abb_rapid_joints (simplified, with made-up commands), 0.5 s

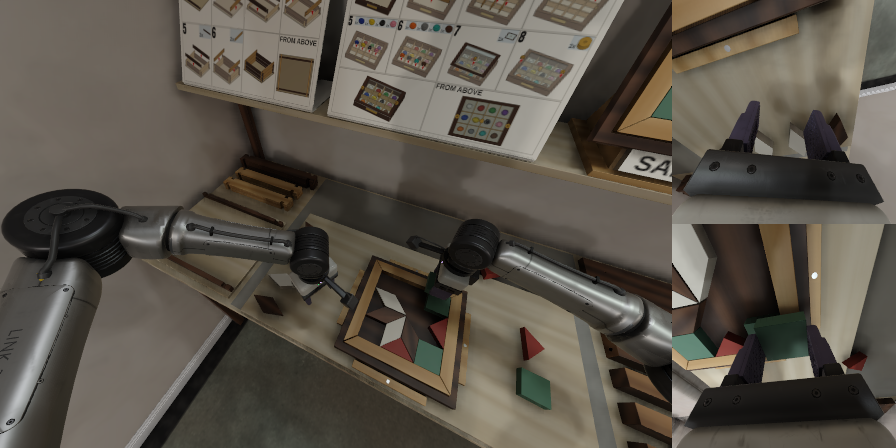R joints 74 49 -81 108 79 -91 -11, 498 -234 88, 0 0 -100, 94 -35 0, 53. L joints 97 26 -112 110 90 -70 -53, 457 75 81, 0 0 -100, -69 72 -1, 56. Torso joints 353. Base. Head 5 51. Camera 236 7 617, 63 6 -78, 9 -100 0
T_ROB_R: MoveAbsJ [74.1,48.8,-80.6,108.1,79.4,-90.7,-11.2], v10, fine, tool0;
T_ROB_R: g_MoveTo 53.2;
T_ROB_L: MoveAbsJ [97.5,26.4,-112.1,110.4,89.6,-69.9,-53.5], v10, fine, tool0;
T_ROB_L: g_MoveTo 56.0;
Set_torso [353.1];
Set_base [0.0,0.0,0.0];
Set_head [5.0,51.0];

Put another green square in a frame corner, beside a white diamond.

T_ROB_R: MoveAbsJ [74.6,32.9,-81.3,102.5,77.1,-92.8,-1.7], v300, fine, tool0;
T_ROB_R: g_MoveTo 44.1;
T_ROB_L: MoveAbsJ [98.3,38.4,-114.4,107.7,90.4,-69.7,-59.9], v300, fine, tool0;
